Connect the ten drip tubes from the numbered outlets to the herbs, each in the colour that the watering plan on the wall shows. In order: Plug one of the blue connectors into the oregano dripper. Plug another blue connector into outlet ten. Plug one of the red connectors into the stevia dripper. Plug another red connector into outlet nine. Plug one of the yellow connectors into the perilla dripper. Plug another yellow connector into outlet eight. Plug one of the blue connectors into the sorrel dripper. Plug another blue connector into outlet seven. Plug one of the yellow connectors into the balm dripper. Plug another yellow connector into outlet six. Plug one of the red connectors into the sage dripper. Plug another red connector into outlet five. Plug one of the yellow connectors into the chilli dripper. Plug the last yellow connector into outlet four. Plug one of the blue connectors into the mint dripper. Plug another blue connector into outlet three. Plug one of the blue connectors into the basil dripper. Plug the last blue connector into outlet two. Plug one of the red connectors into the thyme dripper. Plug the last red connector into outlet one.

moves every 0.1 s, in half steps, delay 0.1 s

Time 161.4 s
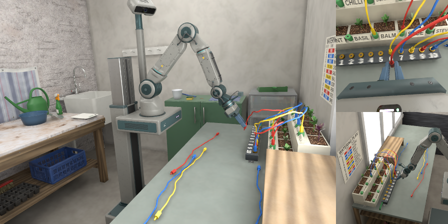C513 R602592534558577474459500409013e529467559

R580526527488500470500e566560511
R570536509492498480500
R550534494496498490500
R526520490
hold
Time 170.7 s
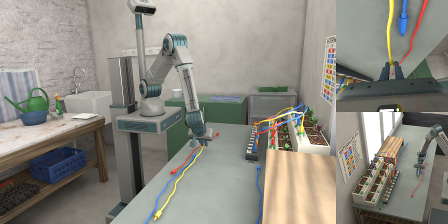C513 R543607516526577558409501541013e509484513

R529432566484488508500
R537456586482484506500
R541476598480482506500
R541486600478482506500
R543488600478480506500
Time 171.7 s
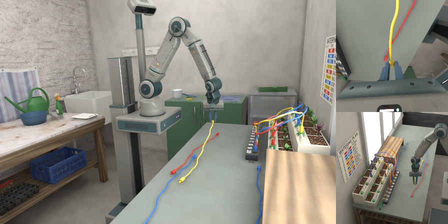C513 R563591562504595530401500513013e518460558

R545490598478482502500
R543488600478482500500
R543488600476482498500
R543490600476482498500
R543490600476482498500
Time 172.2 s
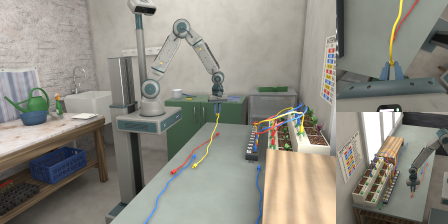C513 R574588588500599510400500497013e521459582

R543490600476482498500
R545488600478482496500
R551488594478482494500
R569480569476482494500
R588472539476480494500
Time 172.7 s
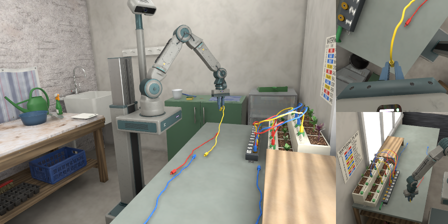C513 R587585614502599490402500480013e523464605

R598466491476480492500
R596466451476480492500
R593464429476480490500
R593464425476480490500
R591466425476480488500
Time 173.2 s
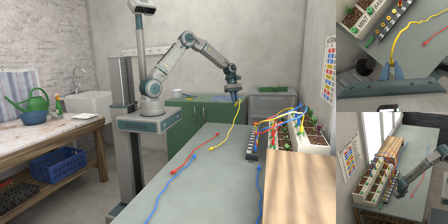C513 R611576606512594469407500463013e530472613

R591470423476480488500
R591476421478478486500
R591480419478478486500
R589484417478480484500
R589490415478480484500
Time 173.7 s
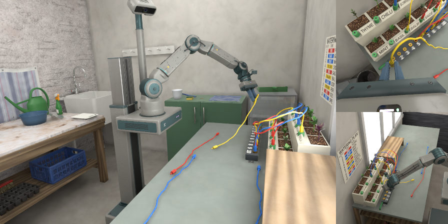C513 R635569586529584454415500447013e538479611

R589494415480478484500
R587492415480478484500
R587492415482480482500
R587498417484482482500
R583510419488486486500
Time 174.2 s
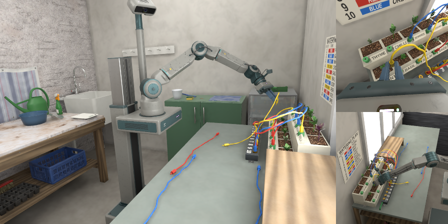C513 R658567564548570447426500433013e548489605

R575522425492490490500
R555530443
R536534464
R518522484
hold
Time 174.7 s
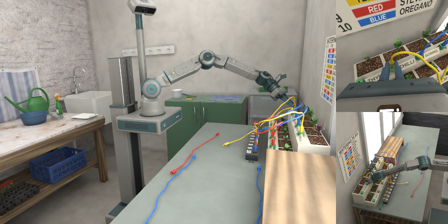C513 R673573549555564447430500428013e558504595

hold
hold
hold
R498502504
R498506506
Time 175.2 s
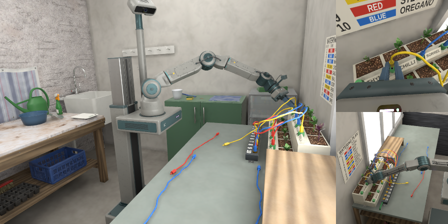C513 R673573549555564447430500428013e559505594

R500510506498500500500
R500516502
R500520500
R498524498502500502500
R500530500
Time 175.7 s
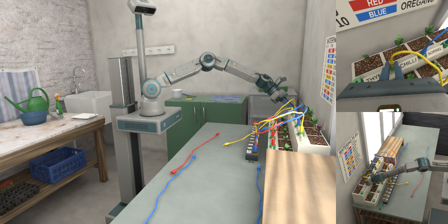C513 R673576550555564446430500428013e560507596

R500534500504500504500
R500532500
R500526500
R500512500502500502500
R500504500500500502500
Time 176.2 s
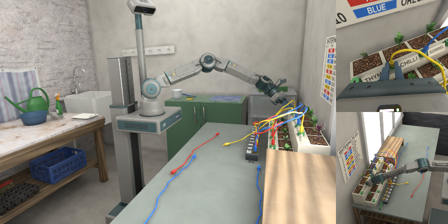C513 R673579550555564447430500428013e560509596

R500500500
R500498500500500500500
hold
hold
hold
R500500500
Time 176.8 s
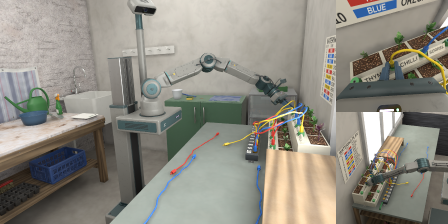C513 R673579550555564446430500428013e560508596

R500502500500500500511
hold
hold
hold
R496496502
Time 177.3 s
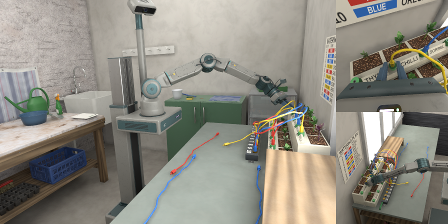C513 R673579550555564447430500428024e560509596

R482476516
R464452534500498502500
R443444557506496510500
R429456569510492518500
R425474573512490528500
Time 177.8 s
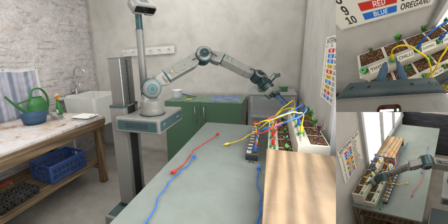C513 R664570559553568449432499427024e554498601

R425490575512488534500
R427502573512488538500
R427506573508488540500
R427506571506488540500
R427506569504488540500
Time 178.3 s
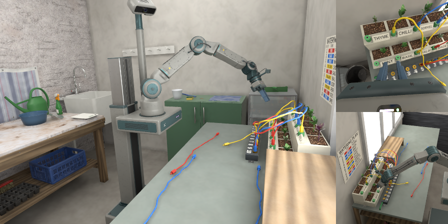C513 R645569578535585461442487419024e545482599

R423510559502486540500
R418516545502484540500
R418524511504482538500
R420530473504482536500
R429536443506480536500
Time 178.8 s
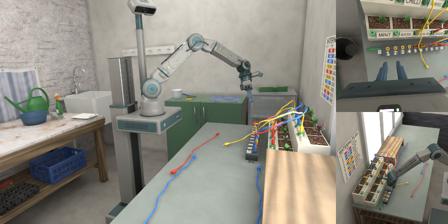C513 R625573587510594467461473412024e541478598

R439536431508480536500
R447536424512480534500e513504430
R449534424514480534500
R449532422516480532500
R449532424516482532500
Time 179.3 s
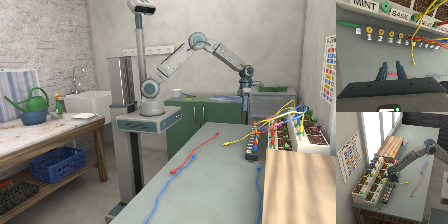C513 R610582569486596475487474404024e543478583

R447534424518484532500
R449534426518484534500
R449534424516486534500
R449534424514486534500
R447536422512486536500
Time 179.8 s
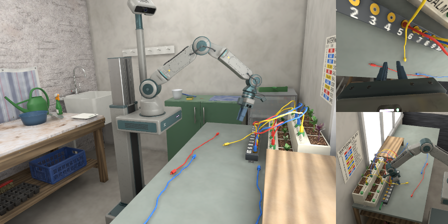C513 R596591550462591487507488401024e547484567

R447540422510486536500
R447550428506488534500
R449560434502488528500
R462562458500492518500
R478554478500496508500
